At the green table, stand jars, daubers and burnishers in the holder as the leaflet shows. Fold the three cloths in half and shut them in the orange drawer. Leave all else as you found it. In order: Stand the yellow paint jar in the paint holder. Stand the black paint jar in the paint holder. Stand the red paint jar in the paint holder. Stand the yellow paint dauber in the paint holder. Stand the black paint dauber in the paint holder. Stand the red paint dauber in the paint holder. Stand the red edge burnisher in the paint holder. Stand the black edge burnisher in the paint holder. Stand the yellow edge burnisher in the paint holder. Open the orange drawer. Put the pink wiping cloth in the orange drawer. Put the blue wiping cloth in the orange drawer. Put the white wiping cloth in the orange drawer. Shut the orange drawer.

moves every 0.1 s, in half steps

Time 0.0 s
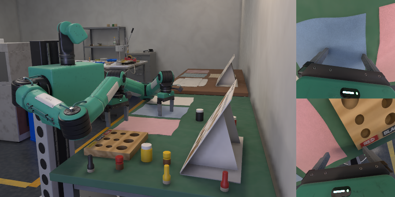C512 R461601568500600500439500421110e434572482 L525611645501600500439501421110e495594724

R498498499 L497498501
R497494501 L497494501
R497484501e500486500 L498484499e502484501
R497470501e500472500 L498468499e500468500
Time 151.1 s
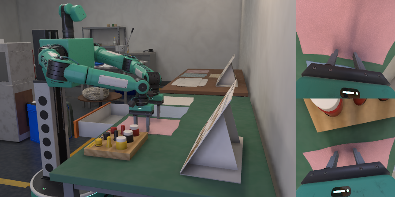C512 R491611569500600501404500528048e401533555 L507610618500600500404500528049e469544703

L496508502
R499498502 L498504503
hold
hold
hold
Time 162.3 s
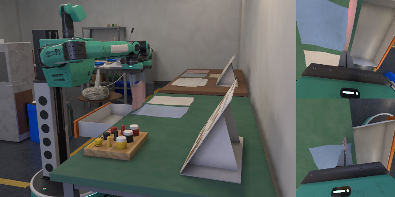C512 R476570639500600500404500528002e418514566 L491570687501600500404501528002e492531777

R475504576 L474502573
R475506569 L473506568e487502564
R474510562 L473510561
R474516554 L474516554
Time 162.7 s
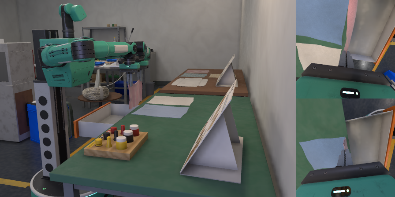C512 R471571653500600500404500528002e425514572 L485571701501600500404501528002e490532791

R476524544e523504521 L476524544501500503500
R478530533 L479530534
R483538525 L484536523
R488544516 L486542515
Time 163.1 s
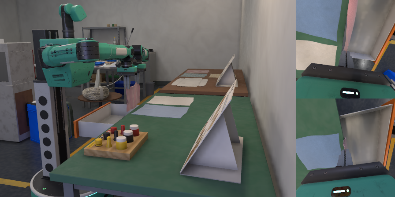C512 R467578661500600500404500528002e429516576 L481578709500600500404500528002e487536799

R492550509 L490550508
R495554504 L495554504
R496556500 L497556501
R498556499 L497554501
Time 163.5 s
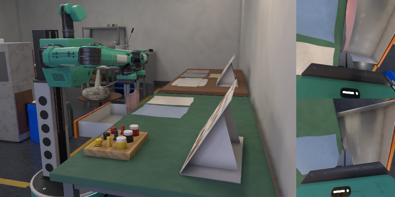C512 R466589662500600500404500528002e431522577 L480589710500600501404499528002e485542801

R498552499 L497550501
R498546499 L497544501
R498536499 L498536499
R497528501 L498528499
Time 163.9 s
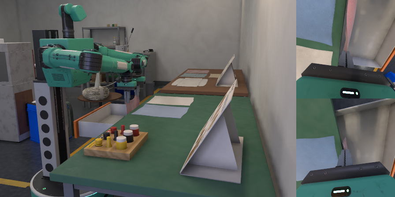C512 R466599662500600500404500528002e431528577 L480599710500600501404499528002e484547801

R498520499 L498520499e500504500
R498514499 L497514501
hold
hold
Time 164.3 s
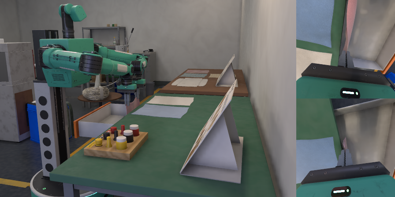C512 R466603662500600500404500528002e431530577 L480602710500600501404500528002e484547802

hold
hold
hold
R498500499 L498498496
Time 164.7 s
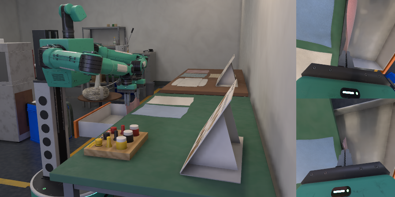C512 R466603662500600500404500528002e431530577 L480602710500600501404500528002e484547802

hold
hold
hold
hold
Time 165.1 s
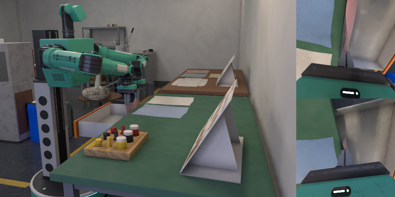C512 R466603662500600500404500528002e431530577 L480602710500600501404500528002e484547801

hold
hold
hold
R497502501 L497502501
R497506501 L497506501498500499500
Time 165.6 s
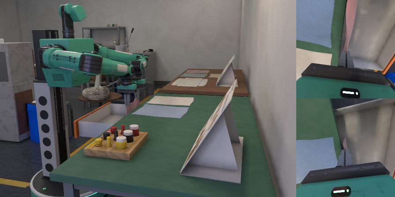C512 R466603662500600500404500528002e431530577 L480603710500600501404500528002e484547801

R495512501 L497514501
R492518502499498497500e502506504 L495520501
R486526503e502508504 L489526503498502499500
R481530505499500497500 L484528504
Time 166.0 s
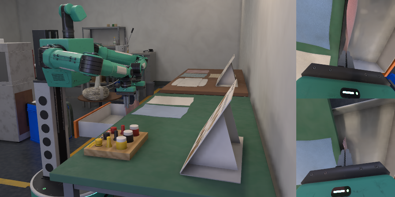C512 R464607662501600500404501528002e431531578 L480607710500600499404501528002e483550802

R474532508499500497500 L475532506499500497500
R469532509499500497500 L472532509499500495500
R467532508499500495500 L469532509499500495500
R466534510499500495500 L466534510499500495500
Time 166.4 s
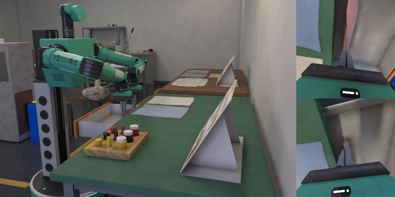C512 R459614664503600499404503528002e431536578 L474614712503600499404503529002e481554803

R466532510499500495500 L466532510499500495500
R466532510499500495500 L463532511499500495500
R463532511497500493500 L464532509497500493500
R463534511497500493500 L463534511497500493500
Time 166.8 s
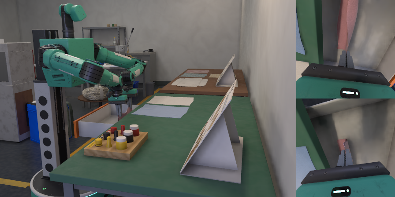C512 R452622666507600497404508528002e431541579 L467621714508600498404508528002e479559805

R464534509499500495500 L465532512499500495500
R467532508499500495500 L466532510499500495500
R464532509500500493500 L464532509497500493500
R466532510498500492500e503526511 L464532509497500493500
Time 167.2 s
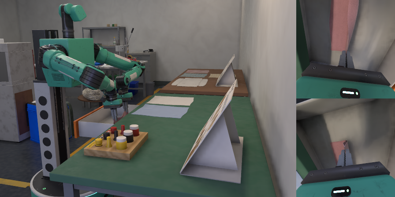C512 R445629668512599497405512528002e431548581 L460629716512599496405513528002e476564806

R463534511497500493500 L463532511499500495500
R465532512499500495500 L464532509499500495500
R466532510499500495500 L466532510497500493500
R467530508499500495500 L466530510497500493500
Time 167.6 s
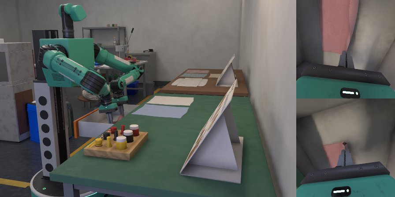C512 R438636670516599495405517527002e431554584 L453636718516599495406517528002e473570807

R467526508499500495500 L469526509e491518499
R470522507499500495500 L470522507499500497500
R475516506 L476516504499500497500
R481510505499500497500 L480510506499500497500
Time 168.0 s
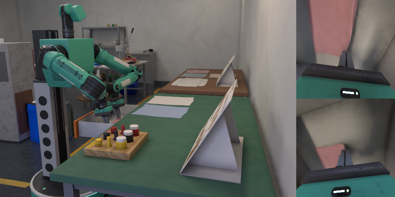C512 R432641672519598494406520527002e431561586 L447641719519598494406520528002e471574807

R486506503 L486506503499500497500
R492504502 L492504502
hold
R497500501 L497498501
